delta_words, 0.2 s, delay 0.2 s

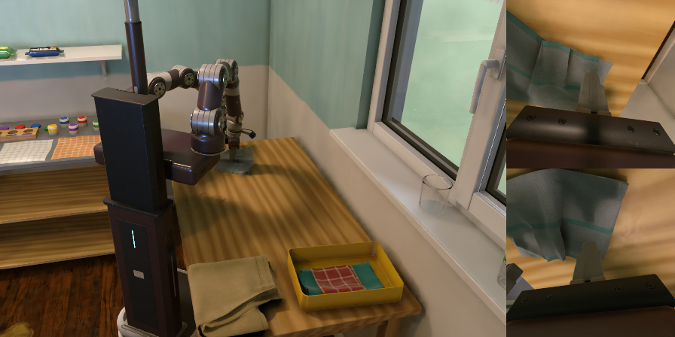R -88 997 1907, -7 99 15, 12 15 -98, 0. L -144 999 2075, 6 100 5, -23 -3 97, 0. Base. Camera 1074, 1 49 87, 100 -1 0

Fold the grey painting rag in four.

R left 43 down 33 near 2 tipaway 1 cw 5 tipright 2 L right 2 down 33 tipaway 0 B500500500
